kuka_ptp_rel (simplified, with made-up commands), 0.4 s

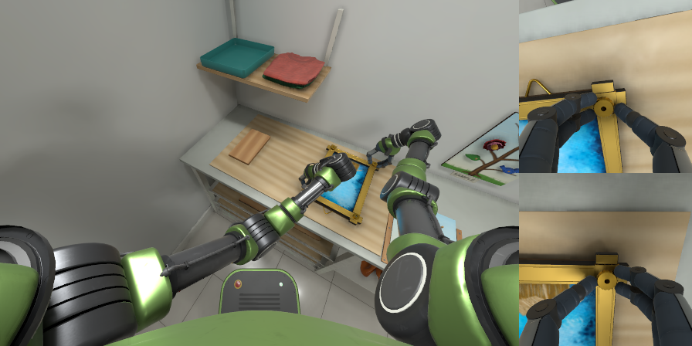R joints 38 55 40 38 -100 83, 642 -578 856, -1 -3 -100, -44 -90 3, 21, tips 0 -19 146, 12 19 147, -12 19 146. L joints -53 39 68 -40 -108 -95, 488 -222 856, -3 -2 -100, 72 70 -4, 22, tips 0 20 146, 12 -19 147, -12 -19 147. Torso joints 543. Base. Head 0 55. Camera 107 -4 1538, 57 0 -82, 0 -100 0

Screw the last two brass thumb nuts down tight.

R: PTP_REL {A1 -1.00, A2 -11.09, A3 21.05, A4 -8.42, A5 18.87, A6 43.70}
R: GRIP(2.6)
R: SET_thumb({thumb_x 0.0, thumb_y 8.8, thumb_z -4.0})
R: SET_index({index_x 0.0, index_y -3.8, index_z -2.3})
R: SET_middle({middle_x 0.0, middle_y -4.1, middle_z -1.9})
L: PTP_REL {A1 1.44, A2 -7.58, A3 13.14, A4 12.64, A5 20.94, A6 -39.93}
L: GRIP(2.6)
L: SET_thumb({thumb_x 0.0, thumb_y -5.5, thumb_z -3.0})
L: SET_index({index_x 0.0, index_y 3.4, index_z -2.1})
L: SET_middle({middle_x 0.0, middle_y 3.1, middle_z -2.0})
SET_base({forward 0.0, left 0.1, turn_left 0.06})
